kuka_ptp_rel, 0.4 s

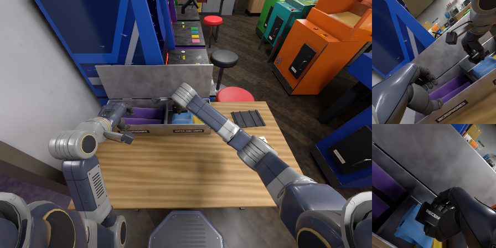R joints 0 53 -53 73 11 -76 46, 611 36 131, 12 2 -99, 99 10 12, 41, tips 16 18 124, 21 74 125, 4 74 125, -13 74 121, -28 71 109. L joints 30 9 -19 134 16 -81 -7, 457 220 223, 42 -4 -91, -90 7 -42, 32, tips 15 -23 125, 21 -71 125, 4 -70 125, -12 -70 122, -27 -73 109. Torso joints 590. Base. Head 0 52. Camera 109 1 644, 61 0 -79, 0 -100 0

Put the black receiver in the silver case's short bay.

R: PTP_REL {A1 -3.21, A2 -1.45, A3 -1.99, A4 -6.07, A5 -2.61, A6 3.21, A7 6.17}
R: GRIP(26.0)
R: SET_thumb({thumb_x -1.0, thumb_y -0.1, thumb_z -0.2})
L: PTP_REL {A1 0.01, A2 0.08, A3 0.02, A4 0.05, A5 0.03, A6 -0.11, A7 0.04}
